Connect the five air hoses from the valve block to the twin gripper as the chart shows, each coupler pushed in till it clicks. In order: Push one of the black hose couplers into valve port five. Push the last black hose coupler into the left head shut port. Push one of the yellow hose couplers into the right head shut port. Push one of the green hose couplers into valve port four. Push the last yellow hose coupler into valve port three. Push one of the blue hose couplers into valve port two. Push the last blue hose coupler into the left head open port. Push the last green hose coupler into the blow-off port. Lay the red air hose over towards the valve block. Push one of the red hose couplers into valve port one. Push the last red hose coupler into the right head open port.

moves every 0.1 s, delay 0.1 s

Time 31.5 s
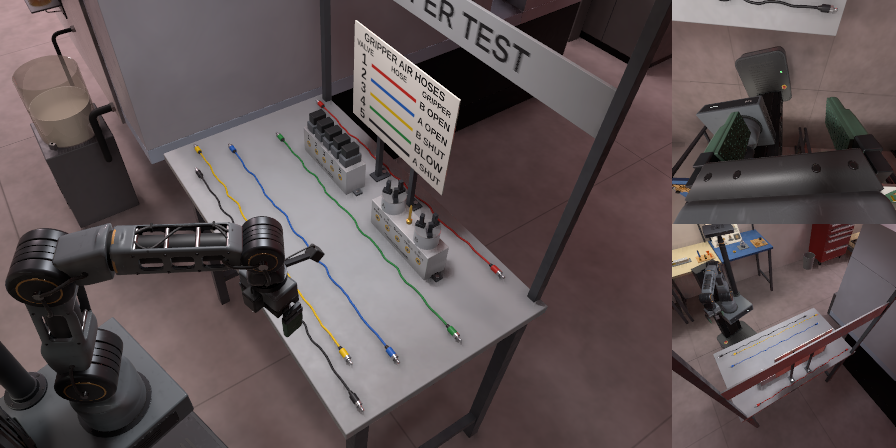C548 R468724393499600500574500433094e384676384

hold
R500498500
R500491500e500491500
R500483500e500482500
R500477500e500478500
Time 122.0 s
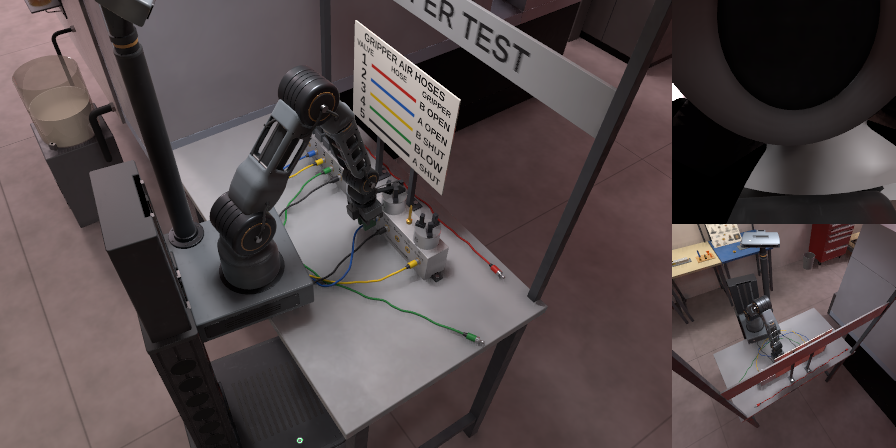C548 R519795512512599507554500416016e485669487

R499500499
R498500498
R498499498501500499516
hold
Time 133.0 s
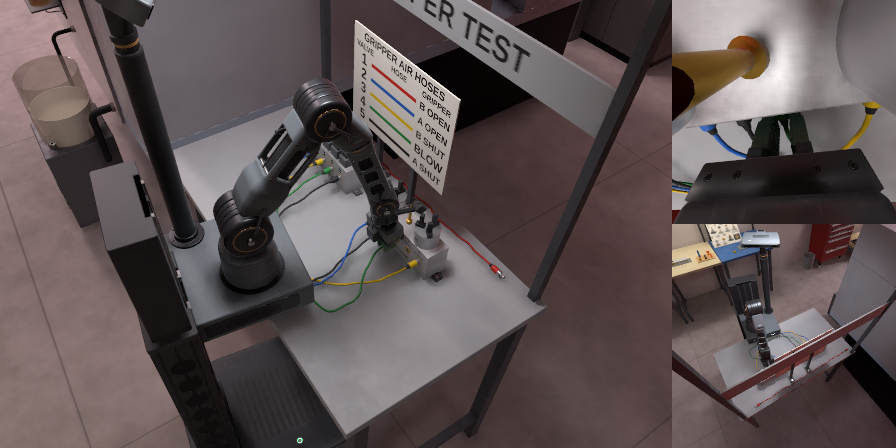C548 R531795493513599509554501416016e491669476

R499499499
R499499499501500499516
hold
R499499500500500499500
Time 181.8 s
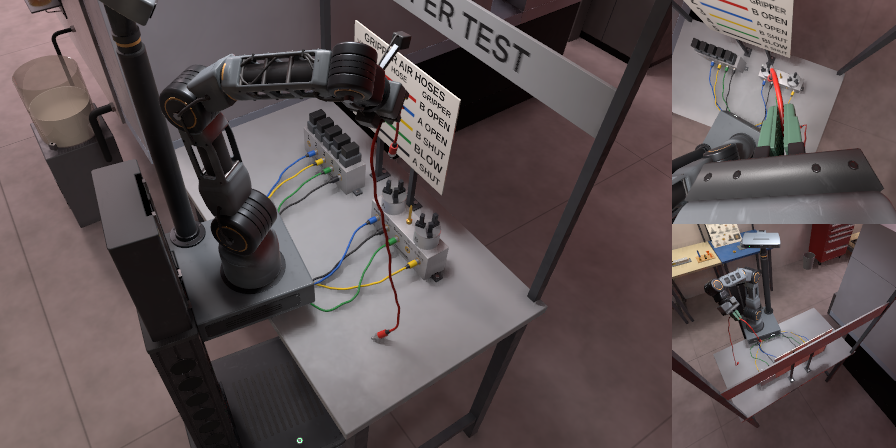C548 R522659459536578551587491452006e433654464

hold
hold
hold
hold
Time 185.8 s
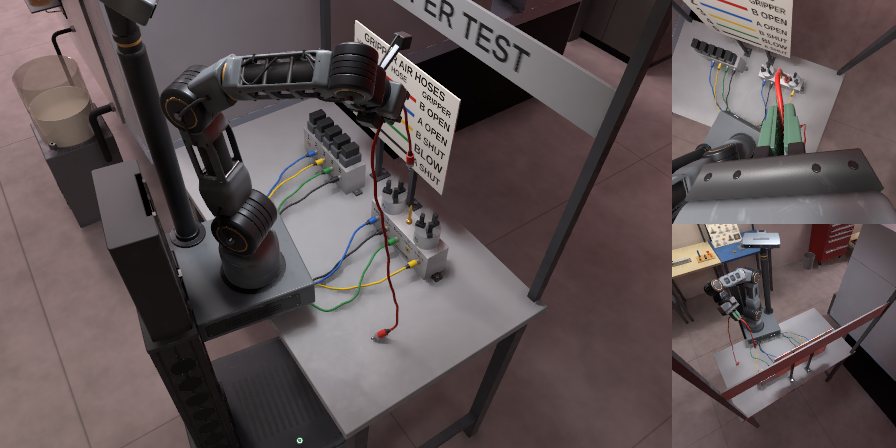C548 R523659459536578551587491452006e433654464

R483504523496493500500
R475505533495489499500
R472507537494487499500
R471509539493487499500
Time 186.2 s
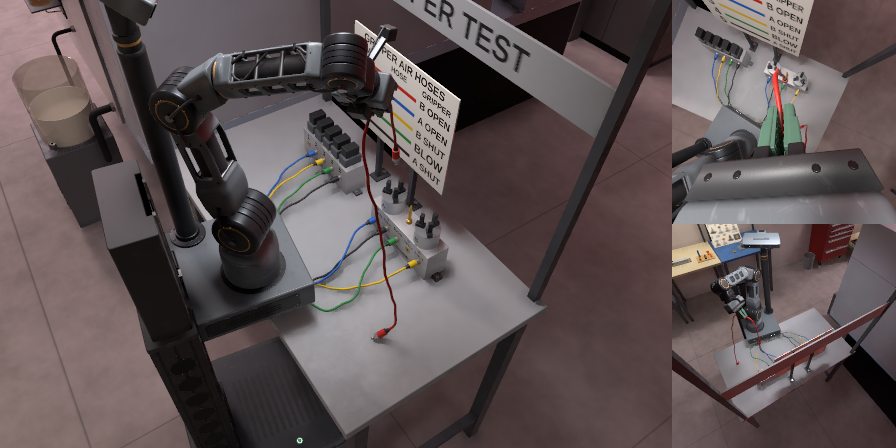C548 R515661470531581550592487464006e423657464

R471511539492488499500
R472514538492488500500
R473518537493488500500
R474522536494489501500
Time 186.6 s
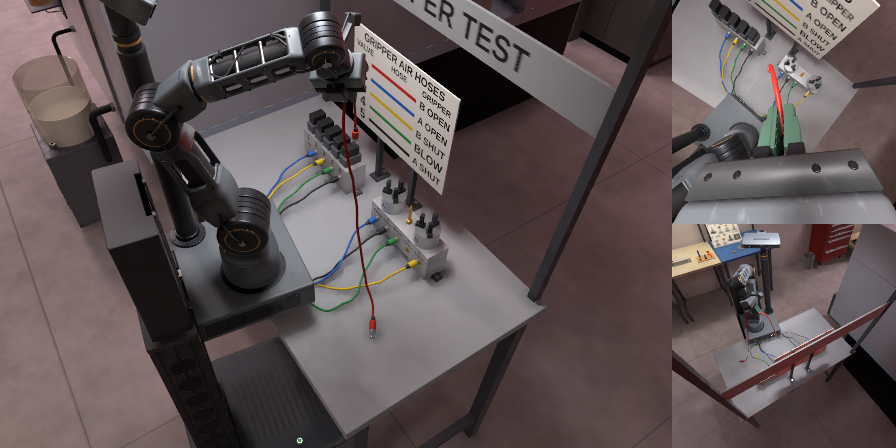C548 R502667486523586545597483483006e414660452

R474524535493490501500
R476526533493490502500
R477528532494490503500
R477530532494490503500
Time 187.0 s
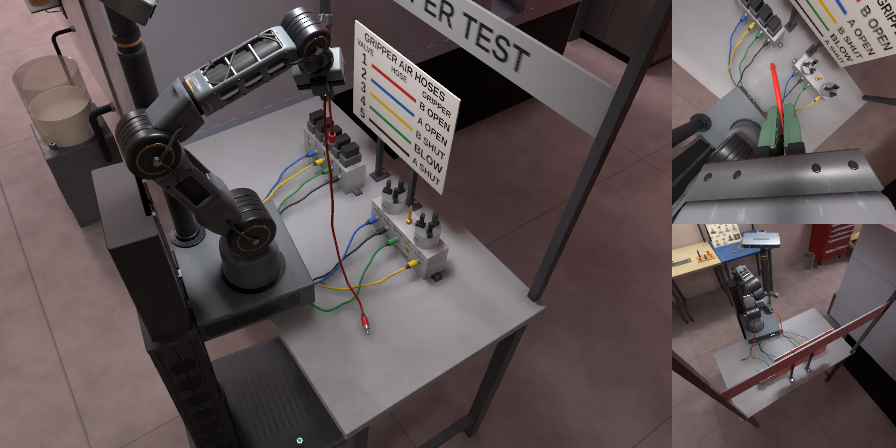C548 R491678501515591538599484500006e418661437

R477530531494491502500
R478530531494491502500
R478530531494491503500
R478531531495492503500
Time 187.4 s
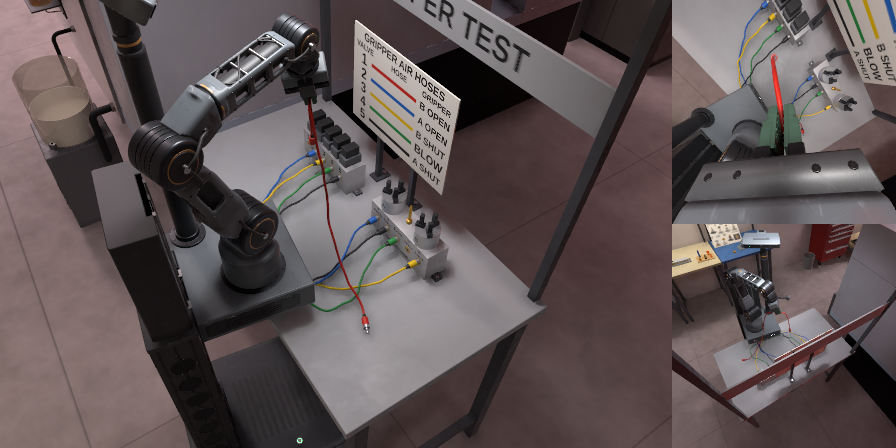C548 R481691515508595531598487516006e430659433

R478532531496492502500
R479532530497492502500
R480532529497493502500
R480534529498495502500
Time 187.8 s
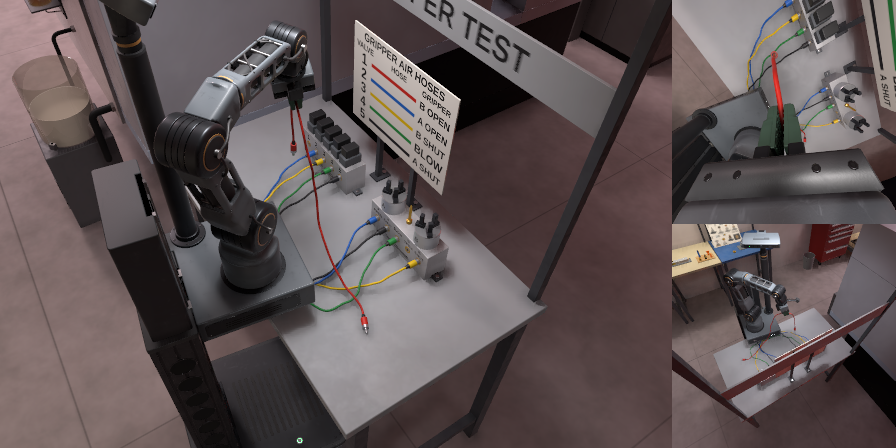C548 R471707529501597524595492529006e439656439

R481534529499495502500
R482534528499495502500
R482533527499496502500
R482533527499496502500
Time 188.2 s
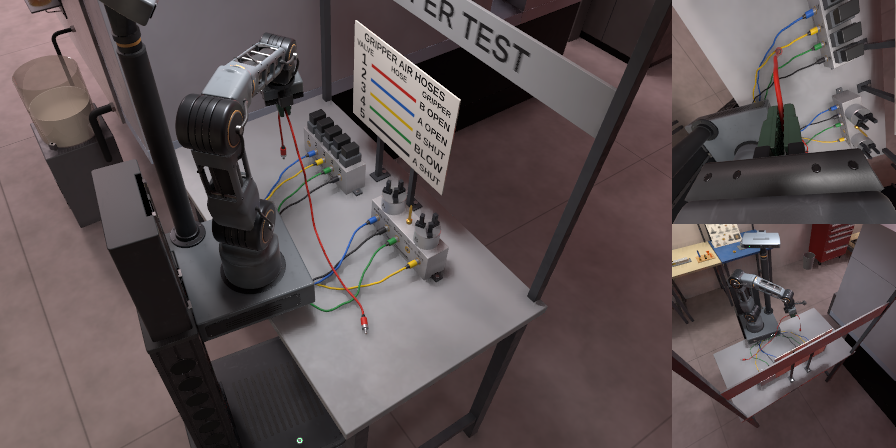C548 R462722542497598522593495536006e445653450

R482533527499496502500
R482533527499496502500
R483532526499496502500
R484533525500496502500
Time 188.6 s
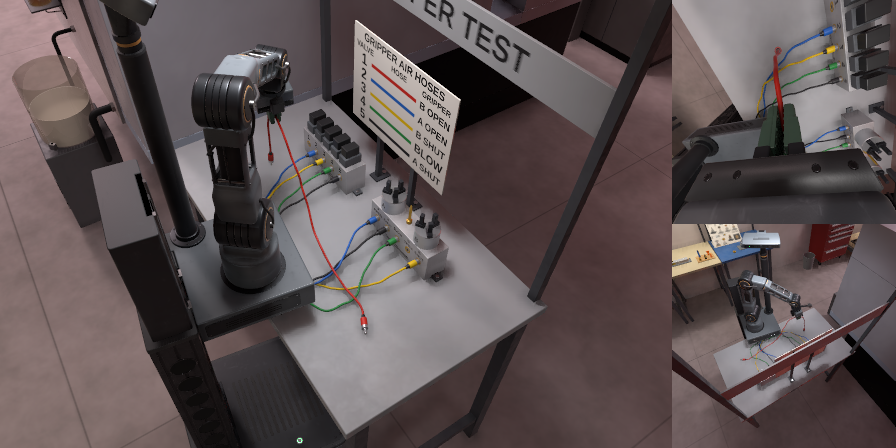C548 R454736553494598519591498542006e448653466

R485535523500496502500
R490537515499497501500
R496540505499497500500
R502540495499498500500
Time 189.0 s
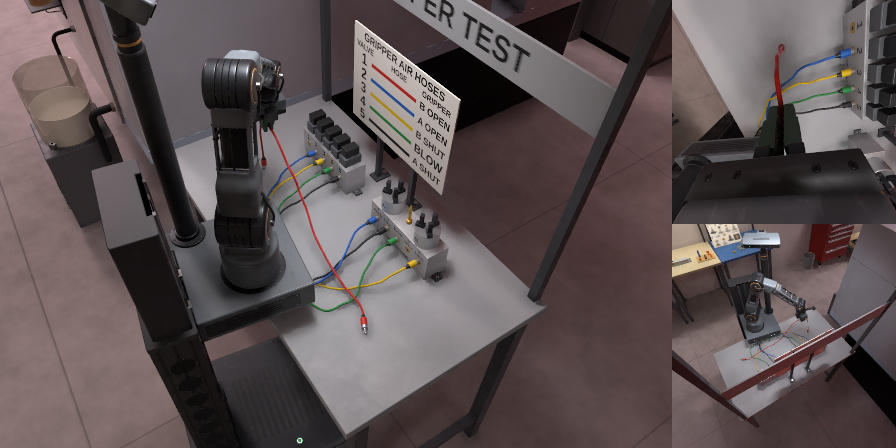C548 R450750560491598518588499547006e448656481

R506539489499499500500
R507538487499499500500
R506537488499499499500
R504537491499499499500
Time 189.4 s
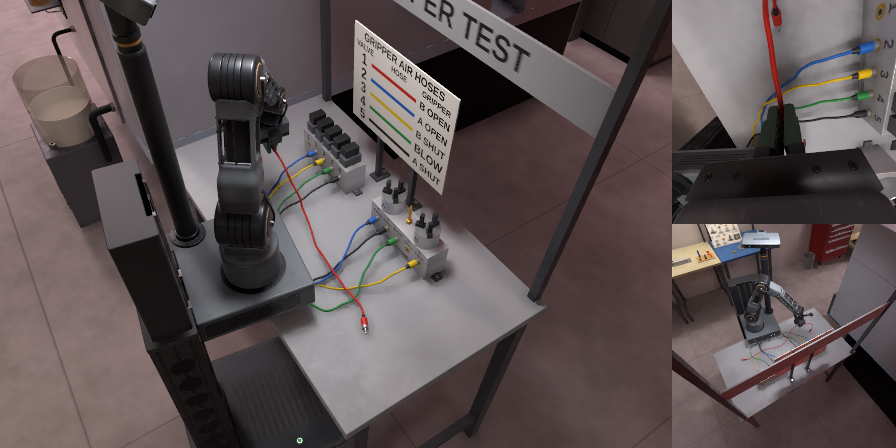C548 R452767555491598516587500549006e450659489

R502537494
R501537497
R501536499
R500535501
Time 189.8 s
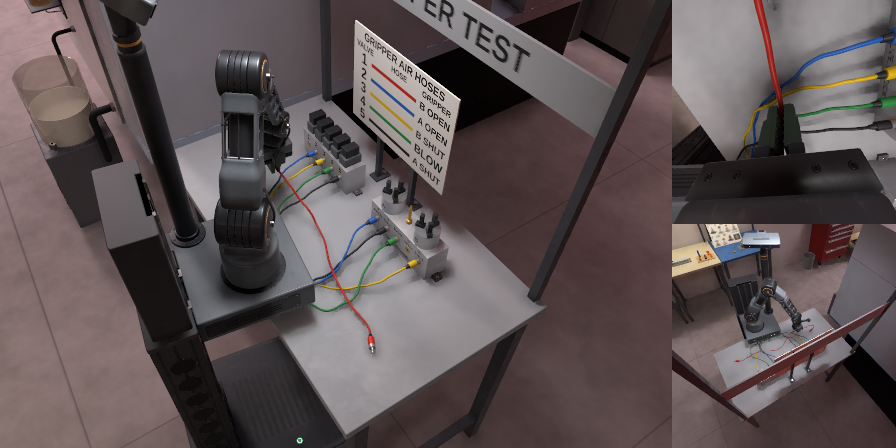C548 R452784553491598516587500549006e451665500

R499533503
R498528502
R498520501
R499510501
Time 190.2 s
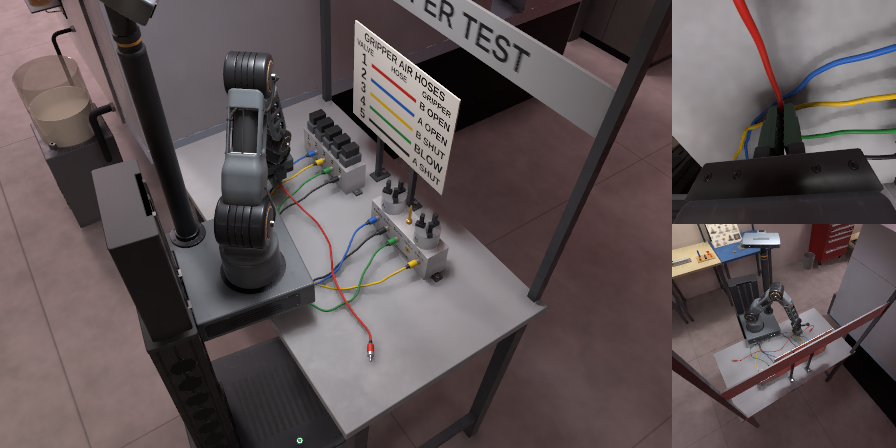C548 R452798554491598516587500549006e452672510

R500503500
hold
hold
hold
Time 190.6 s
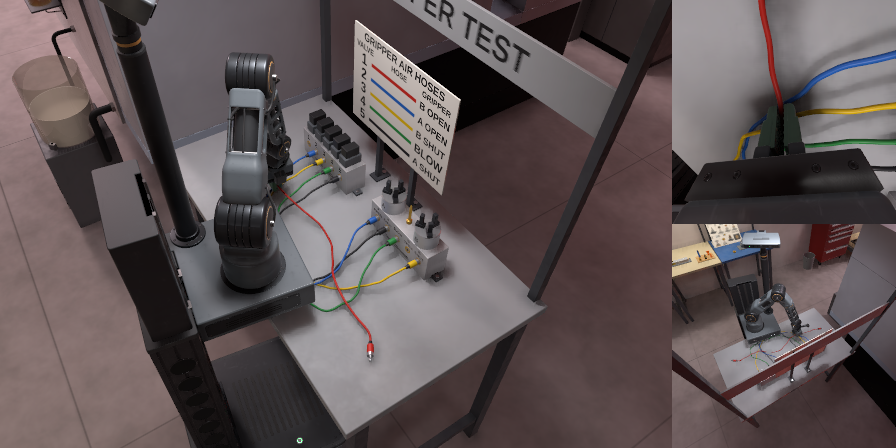C548 R452799554491598516587500549006e452673511

hold
hold
hold
hold
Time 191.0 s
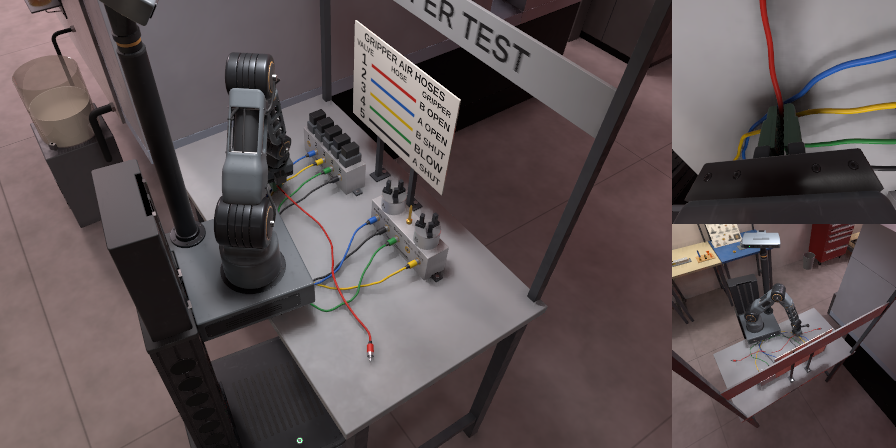C548 R452799554491598516587500549006e452673511

hold
hold
hold
hold
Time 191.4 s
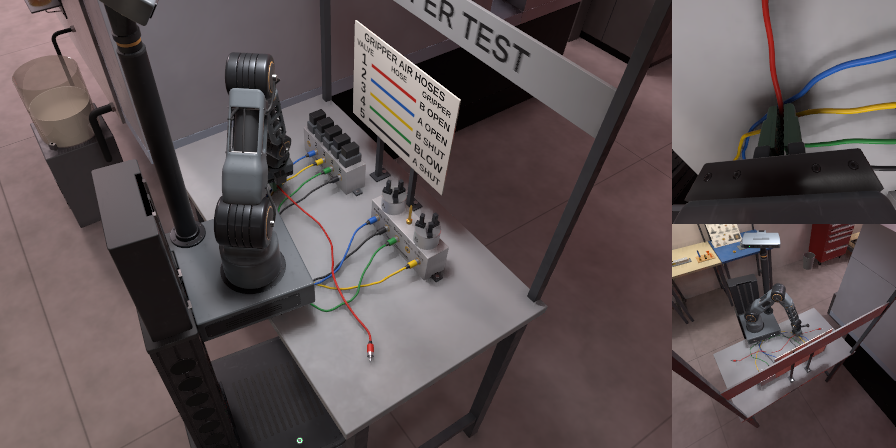C548 R452799554491598516587500549006e452673510

hold
hold
hold
hold
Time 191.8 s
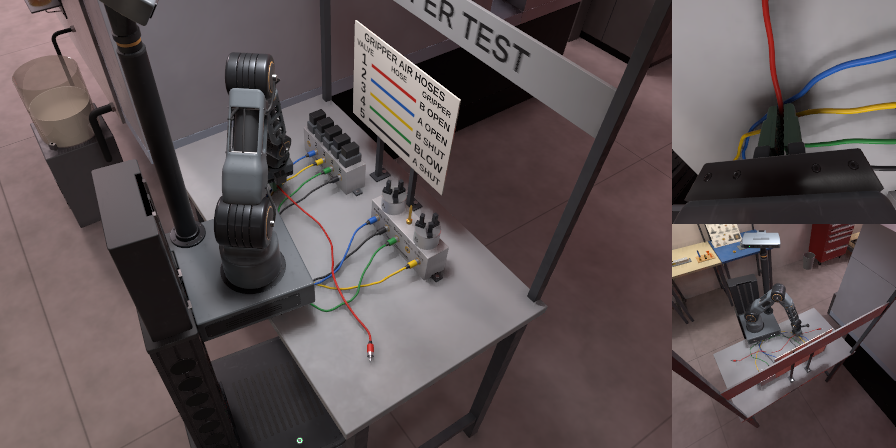C548 R452799554491598516587500549006e452673510

hold
hold
hold
hold
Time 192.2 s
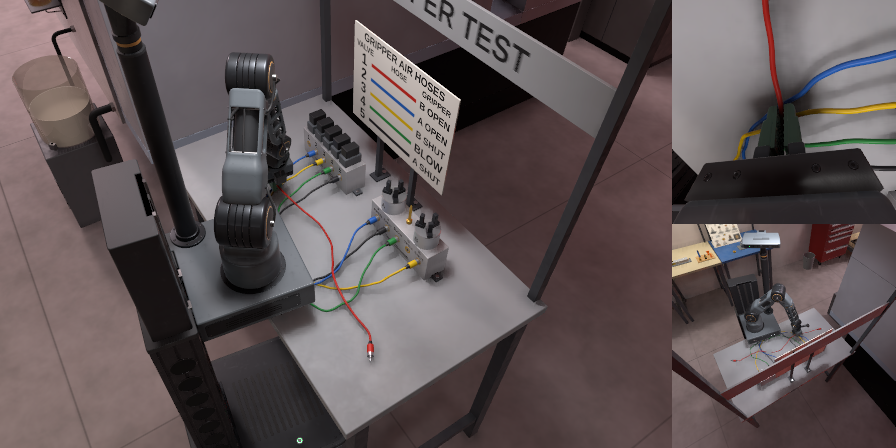C548 R452799554491598516587500549006e452673510

R500500500499500500527
hold
hold
hold
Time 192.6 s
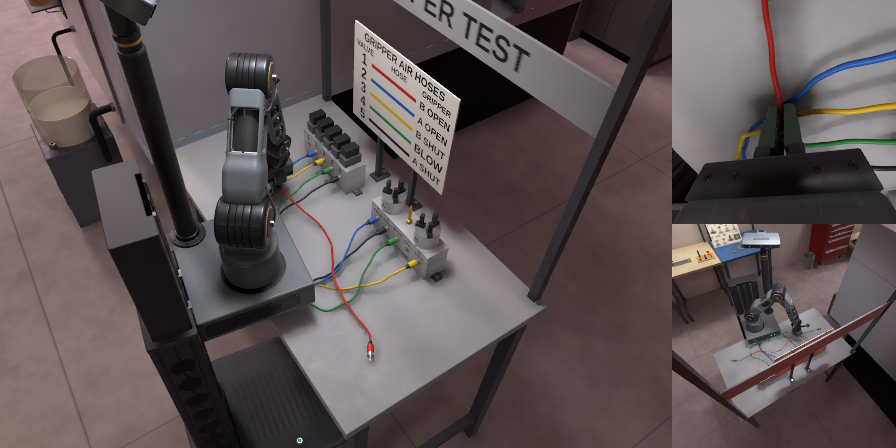C548 R452799554491599515587500549011e452673511

hold
hold
hold
hold
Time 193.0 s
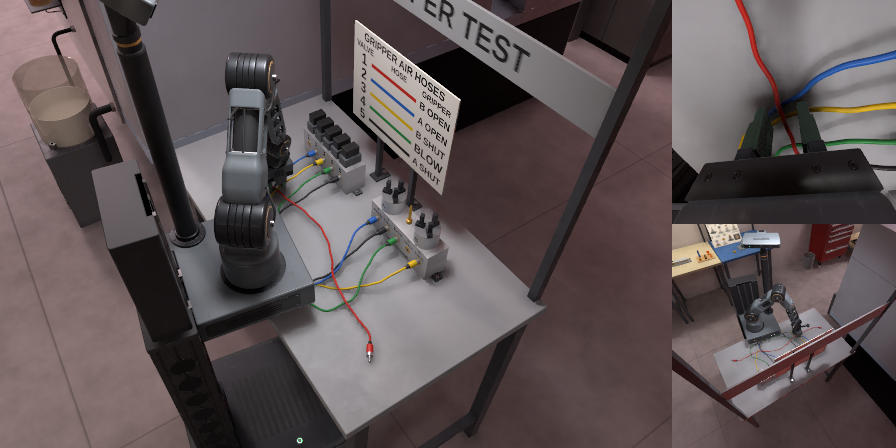C548 R452799554491599515587500549033e452673511

hold
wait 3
R497489506
R493478513501499500500
R487473521
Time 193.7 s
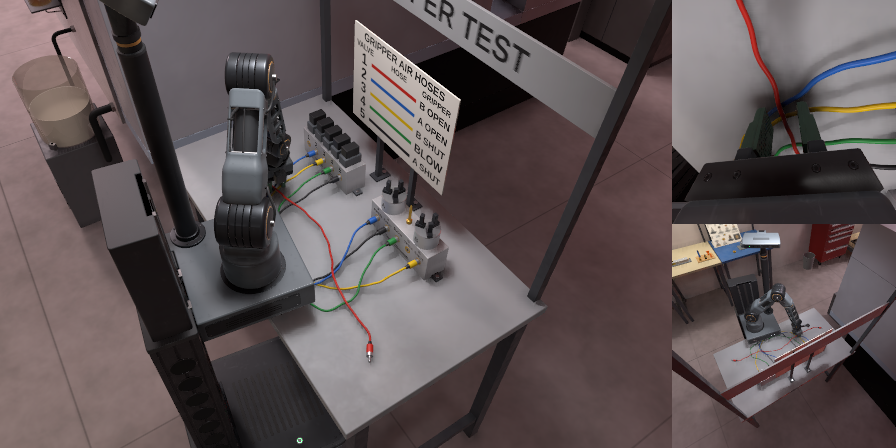C548 R451795556491598515587500550033e451671508

R482474529
R478482536
R476493539
R475500542
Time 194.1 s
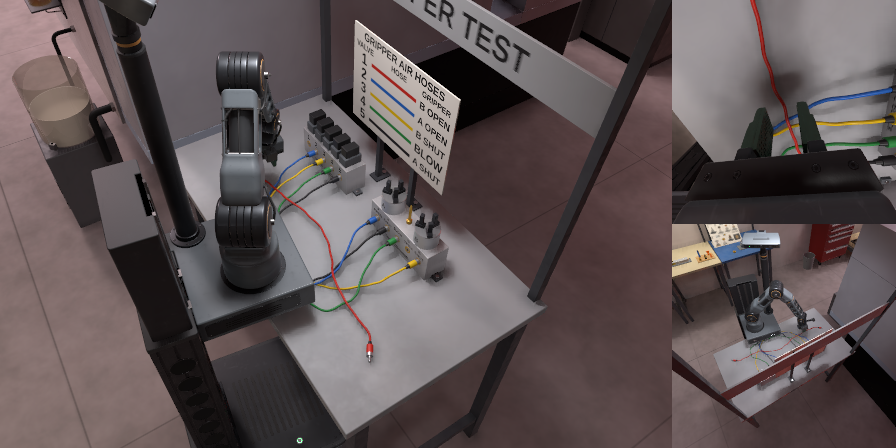C548 R441786572492598515587500550033e446672510

R475503542
R475503541
R476503540
R480502534
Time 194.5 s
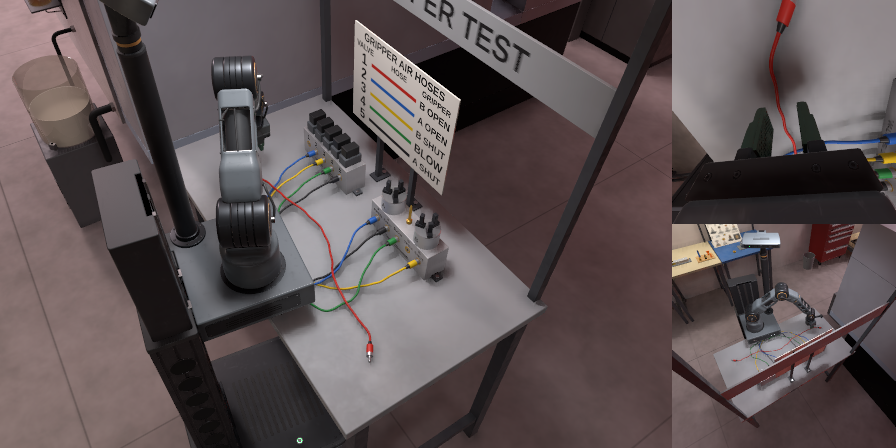C548 R431787588492598515587500550033e440682519

R484502526
R491501514
R498500504
hold
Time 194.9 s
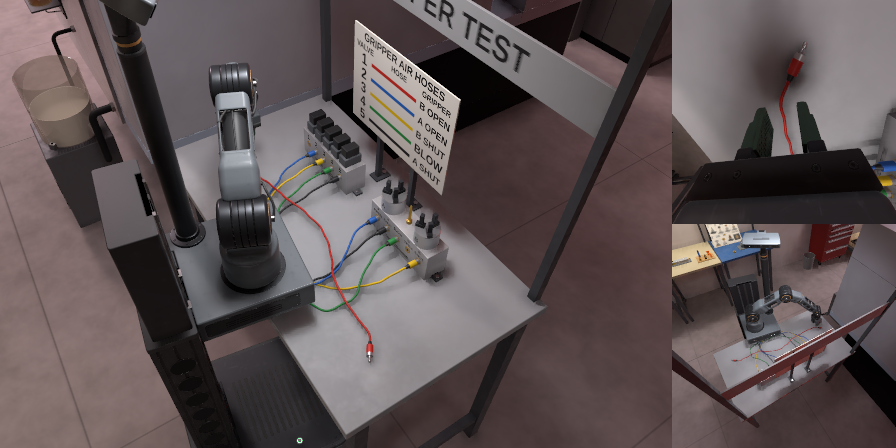C548 R426788597492598515587500550033e438687523

hold
R500502502500504500500
R500503505500510500500
R500505507500515500500
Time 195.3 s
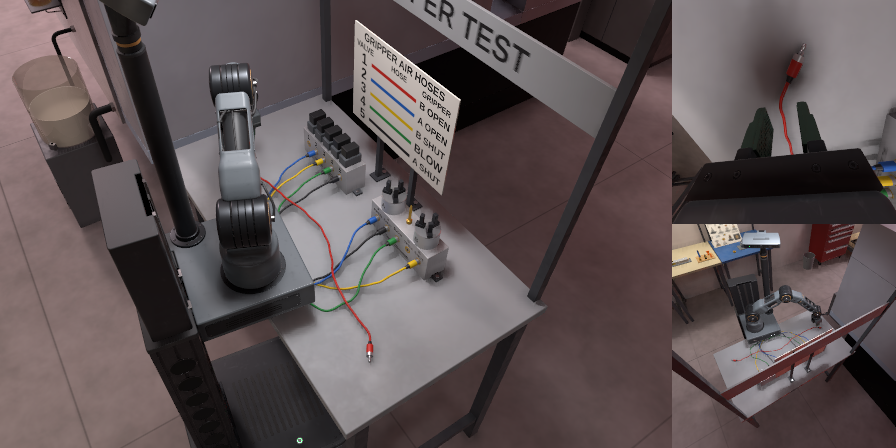C548 R426789598493598516590500544033e438688523

R500506508500517500500
R499506508500518500500
R499507508500519501500
R500506509500519501500
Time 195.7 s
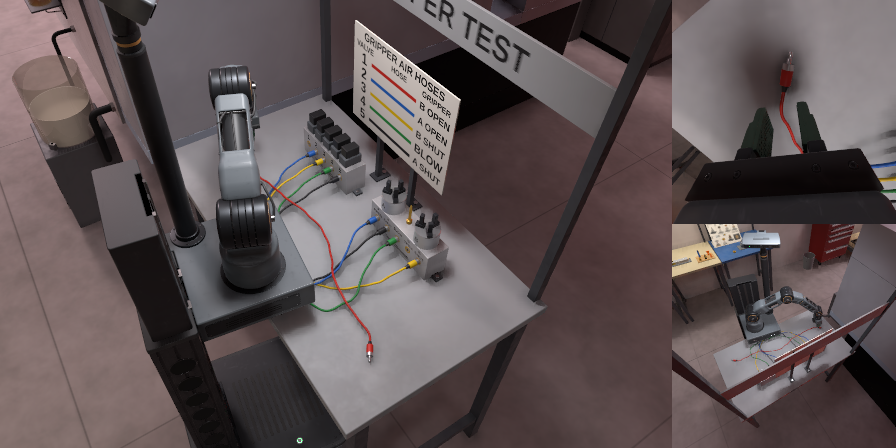C548 R426791602497598517598500517033e437692526

R500506508500518500500
R500505506500515500500
R500504505500512500500
R500502503500507500500
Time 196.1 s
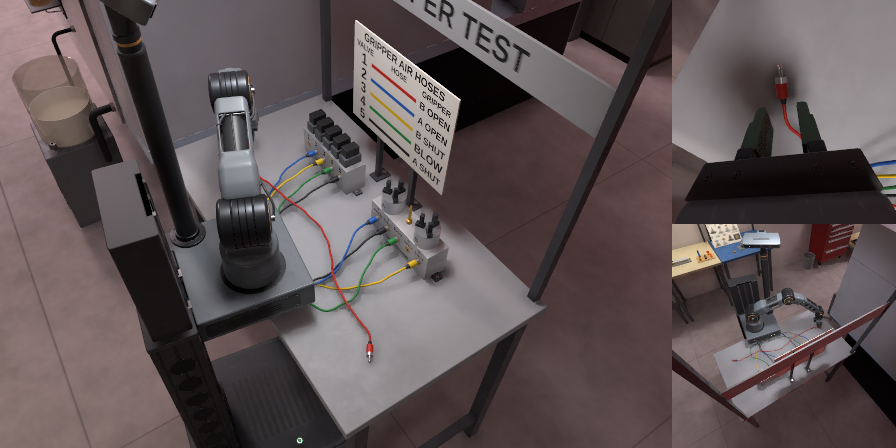C548 R426794605501599517600500496033e435696528

hold
hold
hold
R500507500500498500500
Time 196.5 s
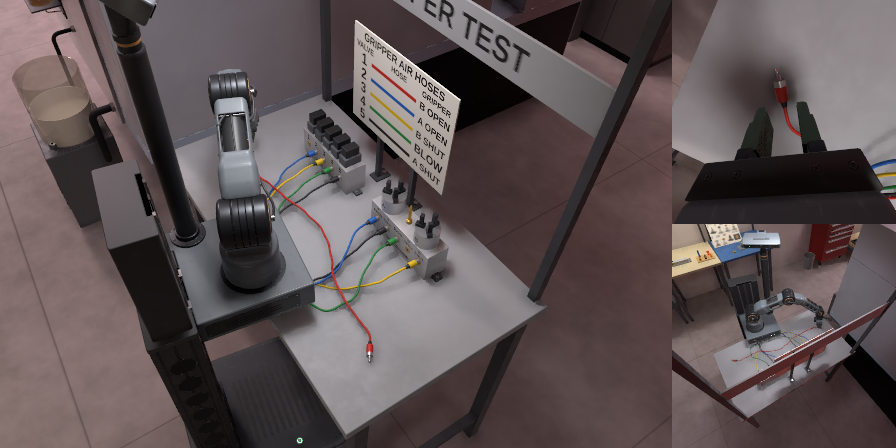C548 R426794605501598517600500492033e435696528

R499515501500497500500
R499519501500497500500
R500518500
R500515500
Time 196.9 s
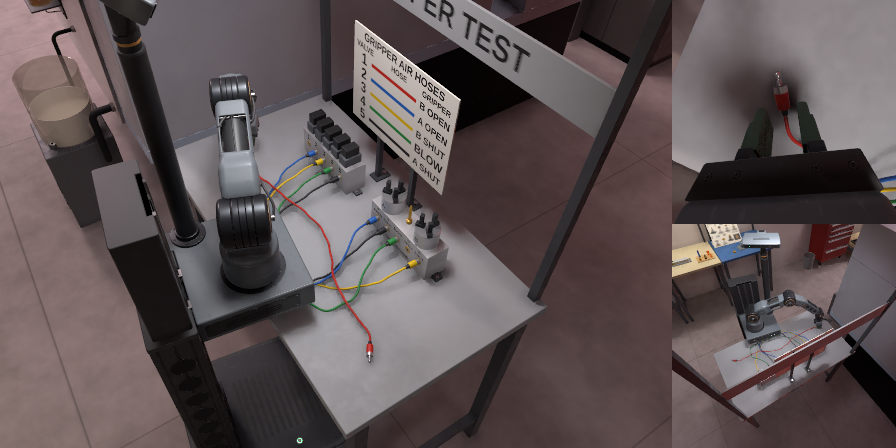C548 R425801605501599517600500496033e435701530

R500512500
R500508500
R500505500
R500502500
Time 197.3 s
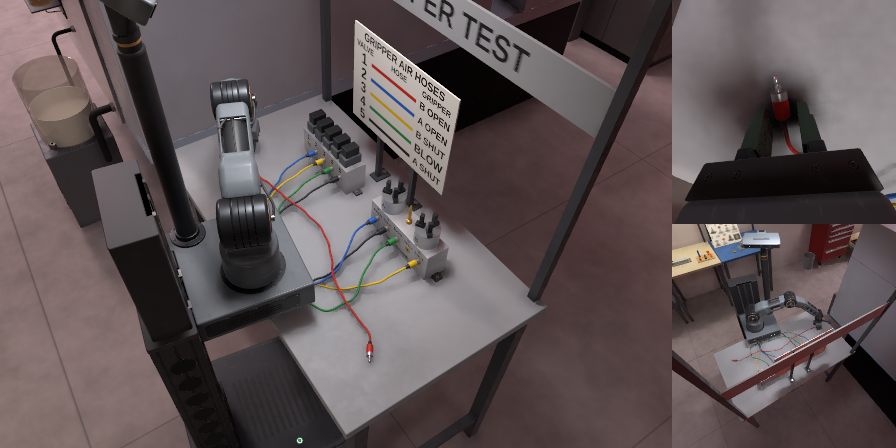C548 R425805605501599517600500496033e435704531

hold
R500501500500500500468
hold
hold
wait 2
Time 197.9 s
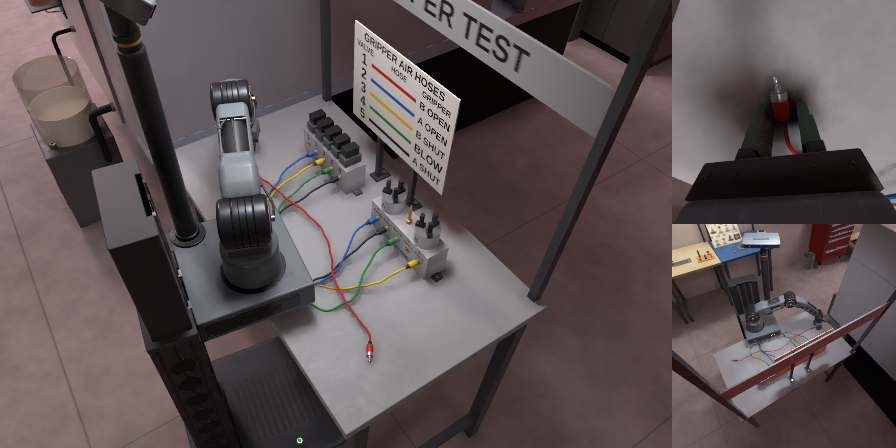C548 R426805605501599517600500496023e435704531

hold
hold
hold
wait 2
R503488500
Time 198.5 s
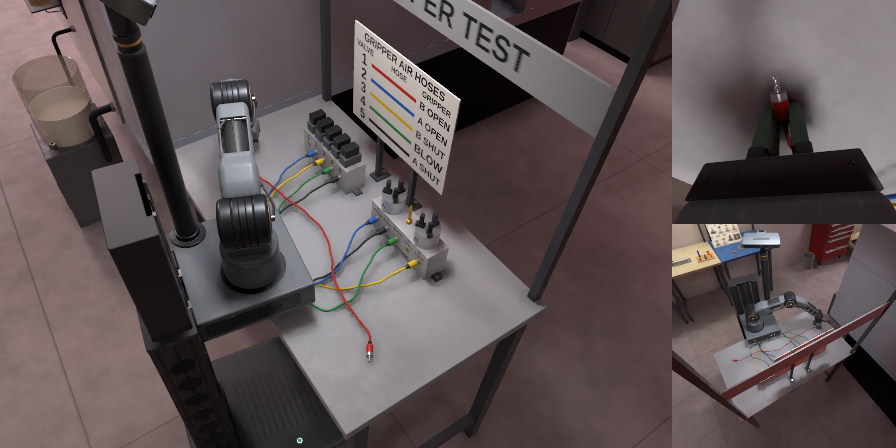C548 R425805605501599517600500496016e435704531

R507475500501502500500
R514466501501507500500
R519467502500513500500
R521474502499517500500
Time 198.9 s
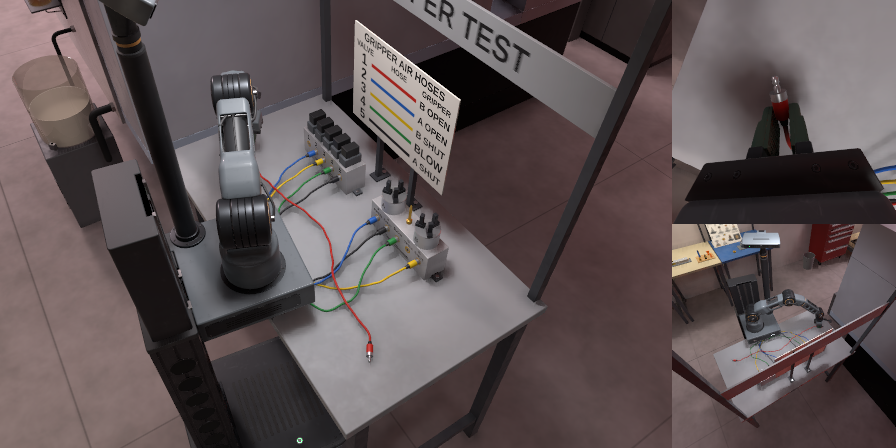C548 R432791606503598518598500482016e438695528

R521482501499518500500
R520487499500518500500
R520491497500519500500
R521493493500518500500
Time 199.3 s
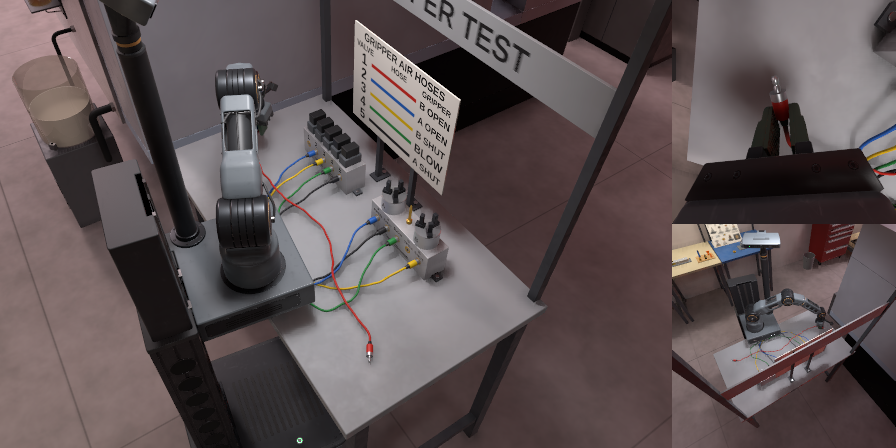C548 R440786606507598516591500458016e441692526

R523494489500518500500
R525496483500519500500
R526497480500518500500
R527499477500518500500
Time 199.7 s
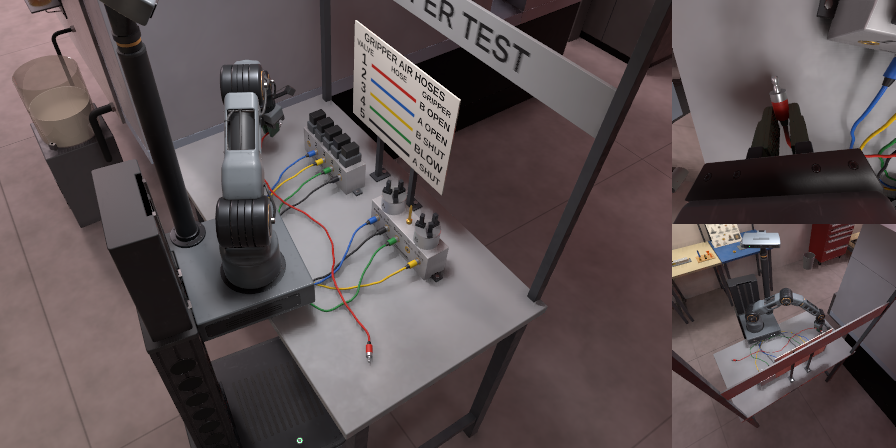C548 R452784598512598513573501432016e445686523

R527502475499518500500
R526510477499517500500
R524518481500514500500
R516523490500508499500
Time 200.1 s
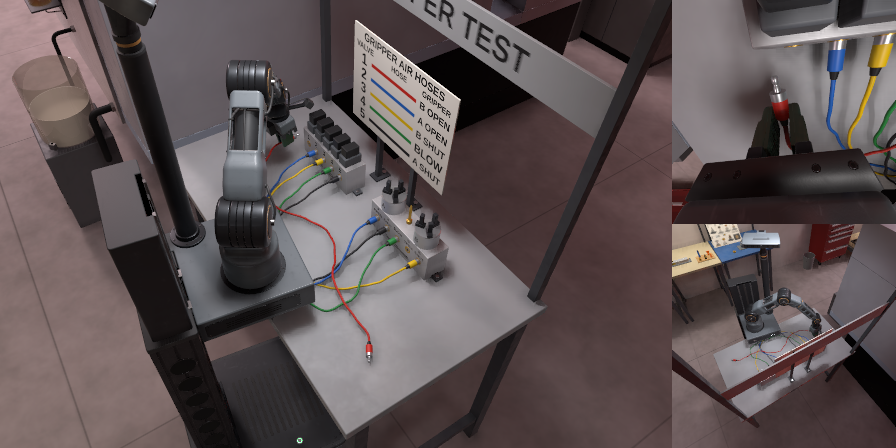C548 R462789589514598510557500418016e450683521

R508523498
R502514501
hold
R500499500
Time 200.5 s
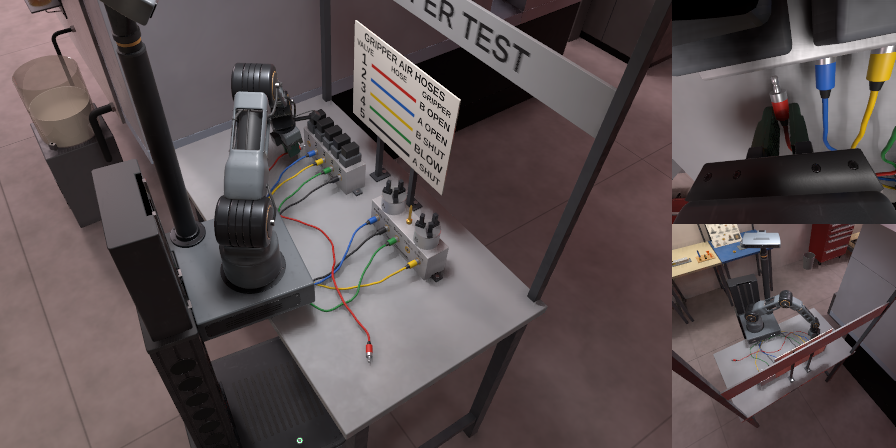C548 R464795589515598510555500416016e451687523

hold
hold
hold
R504499502500500501500
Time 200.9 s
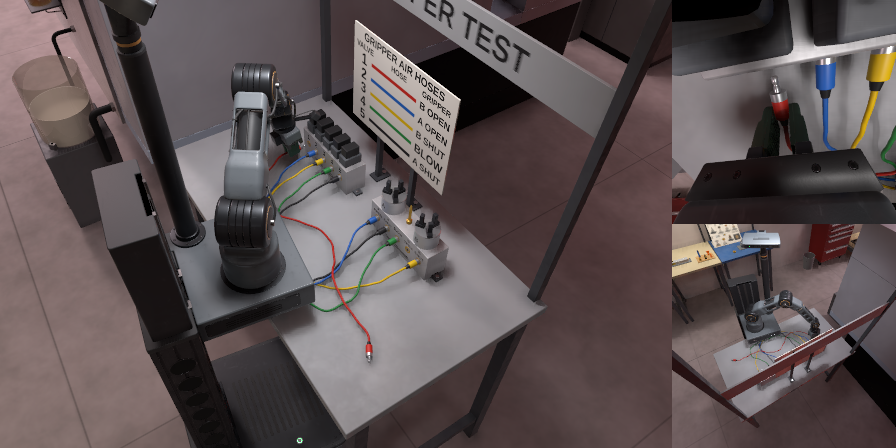C548 R464795589515598510555500417016e451687523

R507498504
R509499505
R508500505
R508500505
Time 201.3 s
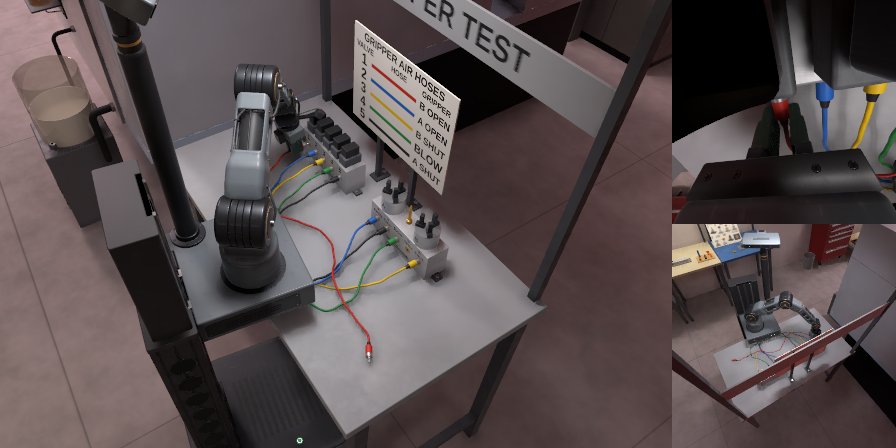C548 R467795591514599509555500416016e453688524

R510499506
R513499508
R513499509
R512500509
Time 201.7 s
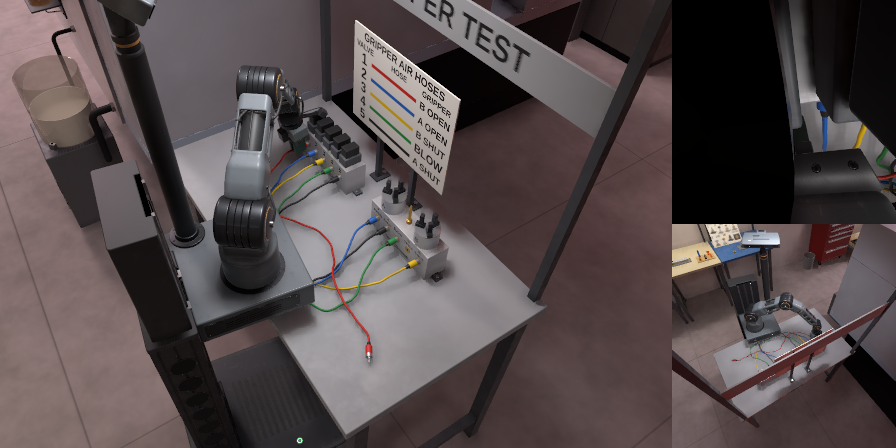C548 R470795592513599508555500416016e455690525

R509499506
R509499506
hold
hold
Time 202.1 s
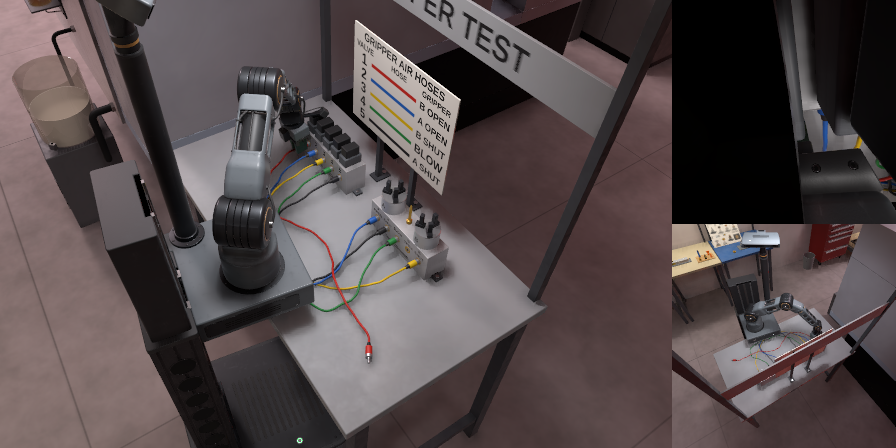C548 R470795592513599508555499417016e455690525

R504499502
R499500499
R498500498
R499500498500500499516
